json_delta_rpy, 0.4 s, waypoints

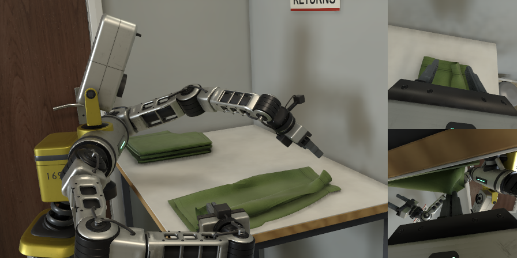R 364 -259 889, -25 97 3, -97 -25 -1, 2. L 663 11 940, 64 32 -70, 35 -93 -10, 64. Base. Camera 374 -1409 1389, -3 97 -25, 100 2 -7

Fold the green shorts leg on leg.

{"right": {"position": {"x": 3.9, "y": -9.7, "z": -20.1}, "rotation": {"roll": 6.0, "pitch": 1.6, "yaw": 0.1}, "grip": 0.00}, "left": {"rotation": {"roll": 0.1, "pitch": 0.0, "yaw": 0.0}}}
